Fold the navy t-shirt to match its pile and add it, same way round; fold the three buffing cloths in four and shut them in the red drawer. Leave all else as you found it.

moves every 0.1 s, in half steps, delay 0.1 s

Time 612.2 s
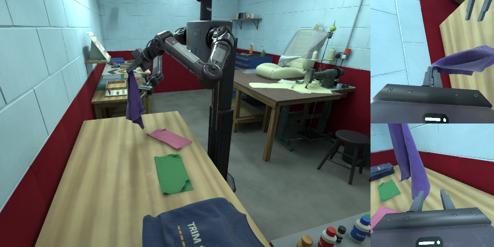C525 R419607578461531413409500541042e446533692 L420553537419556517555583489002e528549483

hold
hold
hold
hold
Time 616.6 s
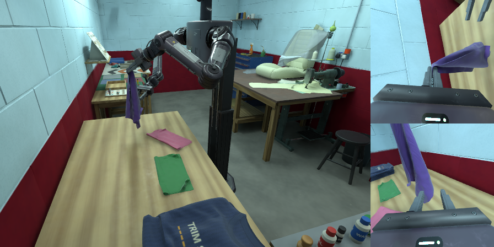C525 R419607578461531413409500541042e446533692 L420553537419556517555583489002e528549483

hold
hold
hold
hold
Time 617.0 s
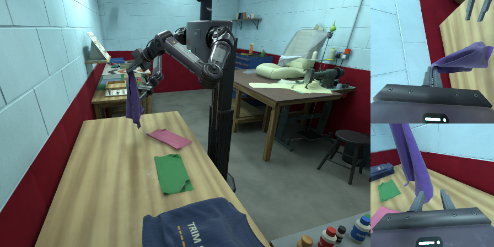C525 R419607578461531413409500541042e446533692 L420553537419556517555583489002e528549483

hold
hold
hold
hold
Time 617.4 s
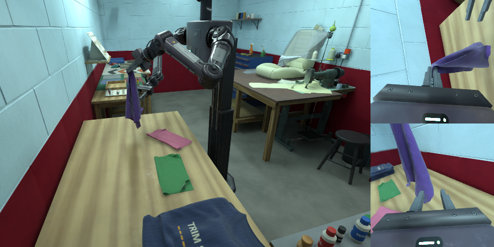C525 R419607578461531413409500541042e446533692 L420553537419556517555583489002e528549483

hold
hold
hold
hold
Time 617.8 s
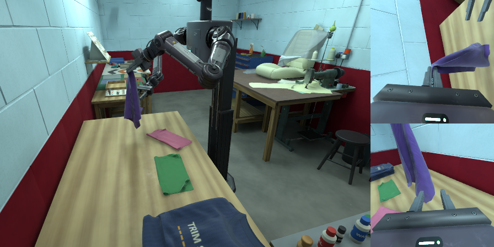C525 R419607578461531413409500541042e446533692 L420553537419556517555583489002e528549483

hold
hold
hold
hold
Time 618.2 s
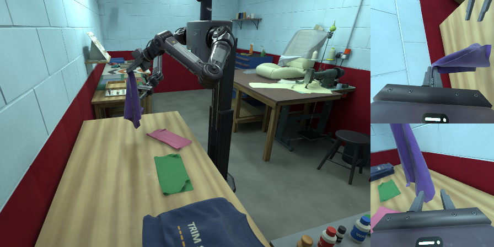C525 R419607578461531413409500541042e446533692 L420553537419556517555583489002e528549483

hold
hold
hold
hold
